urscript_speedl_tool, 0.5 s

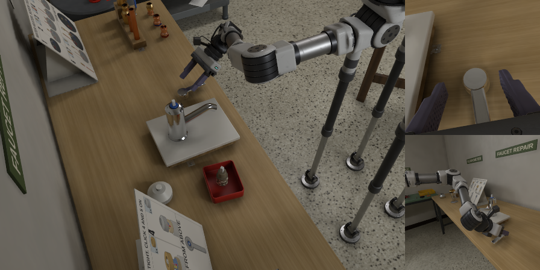R -92 1004 1062, -68 61 -41, -52 0 86, 66. Base. Camera 1068, -3 78 63, 100 4 0

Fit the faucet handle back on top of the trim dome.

speedl(in_tool([-0.024, 0.002, 0.084, 0.03, -0.01, -0.02]), a=5)
rq_move(101)
set_base([0.000, 0.000, 0.000])
